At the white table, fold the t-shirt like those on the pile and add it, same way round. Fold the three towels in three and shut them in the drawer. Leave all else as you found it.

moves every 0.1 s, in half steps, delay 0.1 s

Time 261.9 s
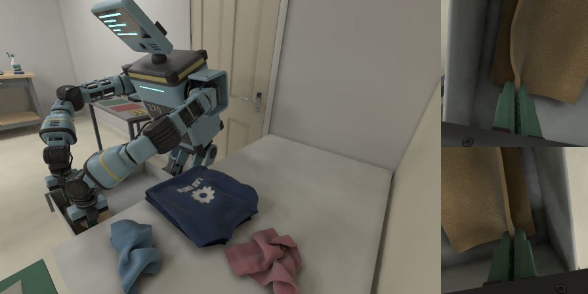C526 R343661427499600494435495424003e326563493 L388661388494600499564504577003e458567403

R488520484497500503500 L488520484496500501500
R495510491 L493510490
L497504497
hold
hold
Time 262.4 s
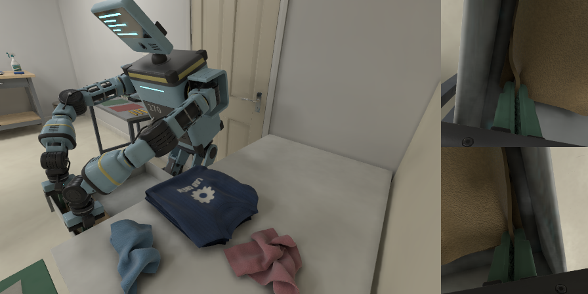C526 R340665424498600493435493424003e329567492 L386665386493600497564507576003e454571406

hold
R499500499500500500533 L500500500500500500533
hold
L500500500
hold
hold
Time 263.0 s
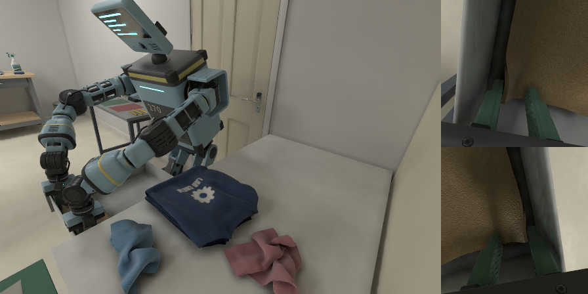C526 R340665424498600493435493424036e329567492 L386665386493600497564507576034e454571406

hold
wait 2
R500490500 L500490500
R500472500 L500472500
R500450500e484458504 L500450500499500501500
R500434503499500499500 L500432500e517448481
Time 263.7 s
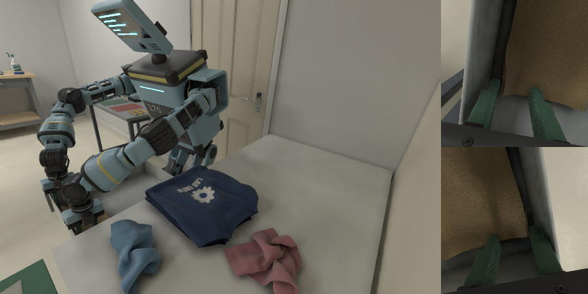C526 R340661424498600492435493424036e328566492 L386661386493600497564507576036e455569405

R500422503 L503418500e517440481
R501416504496500496500 L503408503499498499500
R504418507495498491500 L507408502499494496500
R503422511493498490500 L508406500497492494500
R503442509495498491500 L509426497
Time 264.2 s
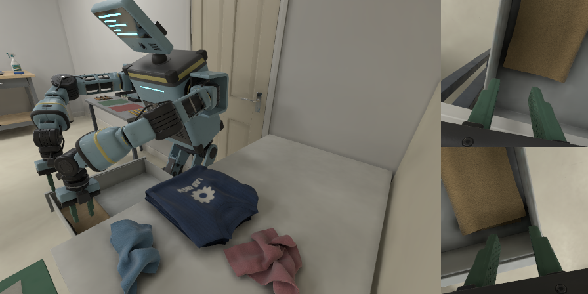C526 R341639426502599489436493424036e321551497 L387637386494600495562508578036e460554400

R501472504496500496500 L504466499500498497500
hold
L500502500
hold
hold
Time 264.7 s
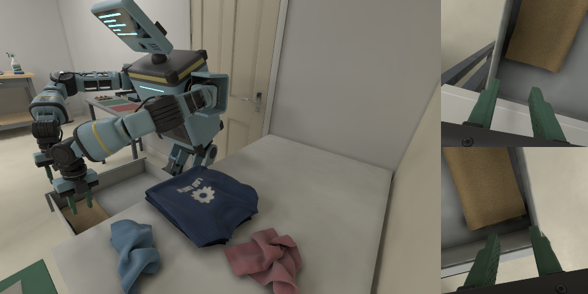C526 R341634427505599486435493424036e318547502 L388631386496600494561507579036e462548399

R504480507495498491500 L522468488497496497500
R508460517489496483503 L543438476496490496500
R506452524485494478500 L559430466496488496500
R511460529484492477500 L567446464499488496497e557460490
R512466527484494474500 L575464457500486497500
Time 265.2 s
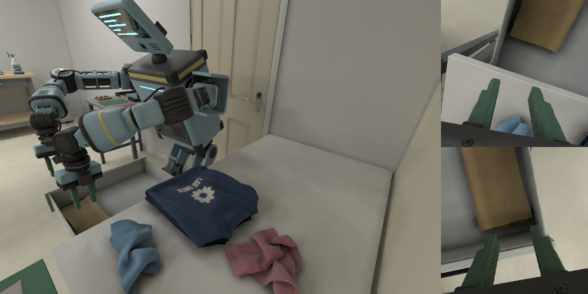C526 R342626430518596478437494422039e312546510 L398619380499600491556508583036e469541397

R515468527484494471500 L580480454500486497500
R516470529484494471500 L582490453501488499500
R516472529484494471500e480518560 L582492453501490499500
R515476527484494471500e484520556 L583494454503492497500
R515478527485494473500 L582496453503492497500
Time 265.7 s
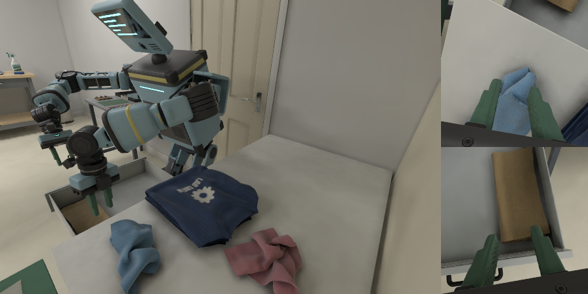C526 R347618438543584466441497420039e305550527 L419614368501600492546506588033e487537395

R515480527485494473500 L582498450504490499500
R515480527485494473500 L580500451504490499500
R515480527484494471500 L579504450503490500500e544504505
R515480527484494471500 L579508450503492500500e539504507
R516480526482494473500 L578510448503492500500
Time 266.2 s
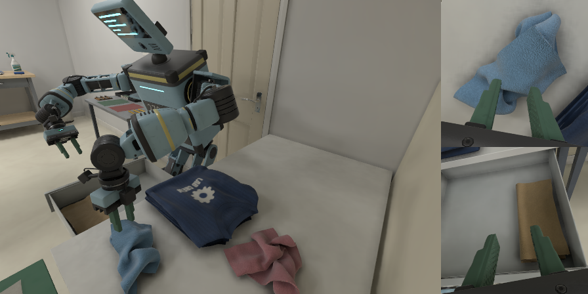C526 R351612445564564458445500417039e303557541 L441614354502600496539503592033e502539396

R516480523482494473500 L576516450504492502500
R515484522482494473500 L572520451503492503500
R514486520484496474500 L565520455503494503500
R511488517488496478500 L552516465503496503500
R507492513491498484500 L537512473503496503500
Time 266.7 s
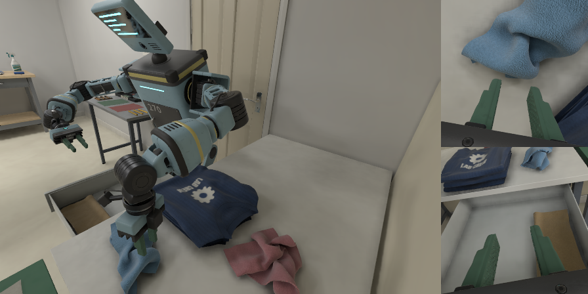C526 R355607452579540453449500414039e304566551 L460619341500600499533500595033e509543397

R506496506 L519508485
L504502496
R500498500
L500500500
L500502500499500499497
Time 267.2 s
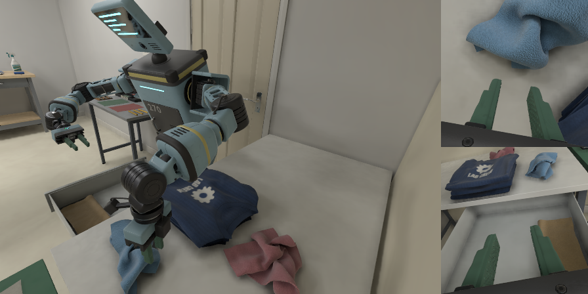C526 R356606453581534452449500414039e304568554 L464620338499600500531500595033e510545397

L500508500499504499500
L500514500499508499497
L501522501499510499500
L500530503499512496500
L500534503499514496500
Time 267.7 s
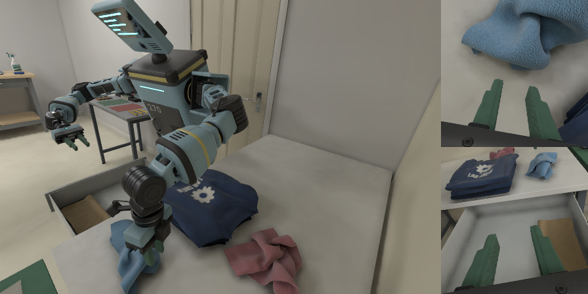C526 R356606453581534452449500414039e304568554 L464624338501600499537501593029e509546397

L499534501499514496500
L500534503497512497500
L498534504497510497500
L496534504499508499500e489508497
L493530504499506499500
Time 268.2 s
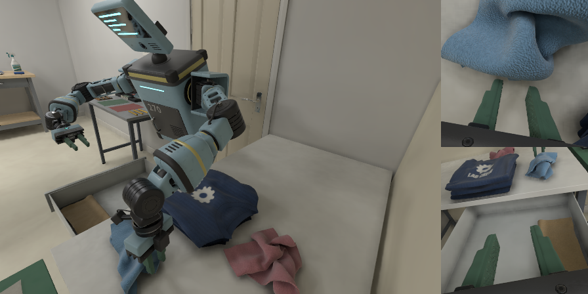C526 R356606453581534452449500414039e304568554 L464633339504600497547501588029e507550397

L493522504
L496516504
L497510503500500500497
hold
hold
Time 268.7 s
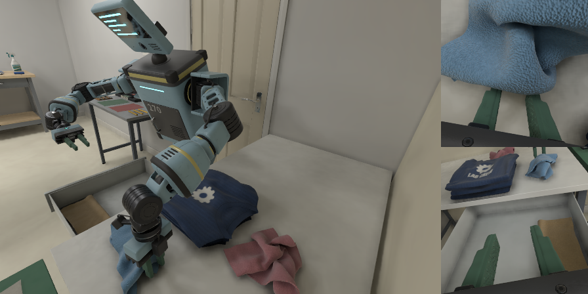C526 R356606453581534452449500414039e304568554 L463638340505600496549501587026e505552396

hold
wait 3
L500502500500500500503
L500506500
L500506500500500500497
L500506500
